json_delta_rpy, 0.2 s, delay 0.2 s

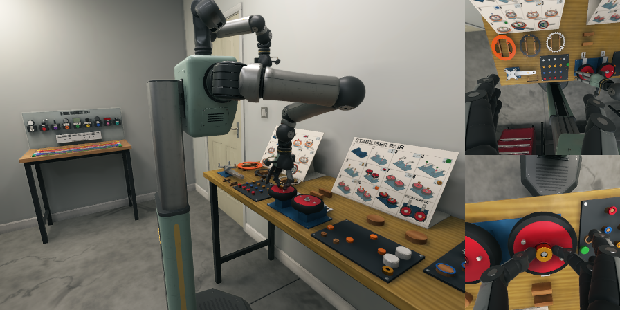R 351 -96 96, -1 5 -100, -13 99 5, 23, tips 0 -18 143, 23 78 145, 0 22 146, -23 83 144. L 432 225 528, 0 0 -100, 0 -100 0, 126, tips 0 76 145, 23 -74 147, 0 -74 147, -23 -74 147. Base. Camera -208 -980 495, 34 91 -24, 93 -36 -3

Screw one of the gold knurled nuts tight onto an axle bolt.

{"right": {"position": {"x": -0.3, "y": 0.0, "z": 0.1}, "grip": 0.23, "thumb": {"thumb_x": 0.0, "thumb_y": -1.2, "thumb_z": 0.6}, "index": {"index_x": 0.0, "index_y": 6.4, "index_z": -4.0}, "ring": {"ring_x": 0.0, "ring_y": 5.8, "ring_z": -3.9}}, "left": {"position": {"x": -0.6, "y": -0.1, "z": 0.2}}}
